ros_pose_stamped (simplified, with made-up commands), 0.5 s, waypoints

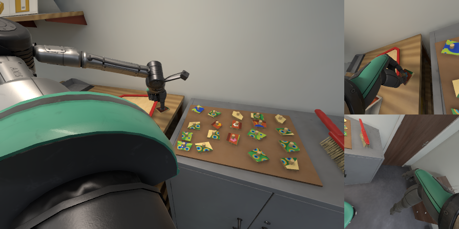R 319 -300 1205, 0 0 -100, 100 0 0, 96, tips 15 -12 123, 21 106 124, 4 106 125, -13 107 122, -28 104 102. L 296 594 989, 1 1 -100, -32 -95 -1, 0, tips 15 -37 125, 16 -60 125, 7 -44 67, -10 -41 59, -21 -40 54. Base. Head 60 35. Camera 79 76 1357, 36 71 -60, 86 -50 -7
right_pose: {position: {x: 0.3195, y: -0.3004, z: 1.2047}, orientation: {x: -0.707, y: -0.707, z: 0.003, w: 0.000}}
right_gripper: {position: 0.0960}
right_thumb: {thumb_x: 0.0149, thumb_y: -0.0121, thumb_z: 0.1231}
right_index: {index_x: 0.0211, index_y: 0.1057, index_z: 0.1242}
right_middle: {middle_x: 0.0039, middle_y: 0.1063, middle_z: 0.1253}
right_ring: {ring_x: -0.0125, ring_y: 0.1067, ring_z: 0.1216}
right_little: {little_x: -0.0281, little_y: 0.1044, little_z: 0.1022}
left_pose: {position: {x: 0.2955, y: 0.5935, z: 0.9887}, orientation: {x: -0.987, y: 0.162, z: -0.002, w: 0.004}}
left_gripper: {position: 0.0000}
left_thumb: {thumb_x: 0.0151, thumb_y: -0.0372, thumb_z: 0.1247}
left_index: {index_x: 0.0160, index_y: -0.0598, index_z: 0.1254}
left_middle: {middle_x: 0.0065, middle_y: -0.0437, middle_z: 0.0667}
left_ring: {ring_x: -0.0096, ring_y: -0.0414, ring_z: 0.0593}
left_little: {little_x: -0.0212, little_y: -0.0402, little_z: 0.0537}
base: {forward: 0.0000, left: 0.0000, turn_left: 0.000}
head: {pan: 1.049, tilt: 0.606}

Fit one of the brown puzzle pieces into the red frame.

right_pose: {position: {x: 0.3197, y: -0.3005, z: 1.2049}, orientation: {x: -0.707, y: -0.707, z: 0.000, w: 0.001}}
right_thumb: {thumb_x: 0.0149, thumb_y: -0.0120, thumb_z: 0.1231}
right_index: {index_x: 0.0211, index_y: 0.1056, index_z: 0.1243}
right_ring: {ring_x: -0.0126, ring_y: 0.1067, ring_z: 0.1216}
left_pose: {position: {x: 0.2675, y: 0.6707, z: 0.9884}, orientation: {x: -0.988, y: -0.153, z: -0.001, w: 0.005}}
left_gripper: {position: 0.0004}
left_thumb: {thumb_x: 0.0159, thumb_y: -0.0436, thumb_z: 0.1229}
left_index: {index_x: 0.0168, index_y: -0.0538, index_z: 0.1236}
left_middle: {middle_x: 0.0065, middle_y: -0.0436, middle_z: 0.0668}
left_ring: {ring_x: -0.0096, ring_y: -0.0415, ring_z: 0.0591}
left_little: {little_x: -0.0209, little_y: -0.0402, little_z: 0.0536}
base: {forward: 0.0003, left: -0.0001, turn_left: 0.000}
head: {pan: 1.048, tilt: 0.606}
